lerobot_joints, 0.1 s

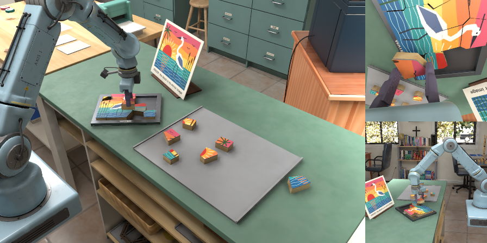R joints -19 38 -9 101 -9 53 41, 556 107 84, -6 -5 -100, 72 69 -8, 46. Torso joints 463. Base. Camera -91 -781 754, 58 56 -59, 69 -73 -1
{"j1.pos": -19.5, "j2.pos": 37.7, "j3.pos": -9.2, "j4.pos": 101.1, "j5.pos": -9.4, "j6.pos": 53.1, "j7.pos": 41.0, "grip.pos": 64, "t1.pos": 462.7, "forward.pos": 0.0, "left.pos": 0.0, "turn_left.pos": 0.0}

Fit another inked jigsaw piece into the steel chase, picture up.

{"j1.pos": -24.7, "j2.pos": 39.3, "j3.pos": -7.6, "j4.pos": 97.3, "j5.pos": -11.4, "j6.pos": 55.6, "j7.pos": 41.4, "grip.pos": 53, "t1.pos": 462.7, "forward.pos": 0.1, "left.pos": 0.1, "turn_left.pos": 0.0}
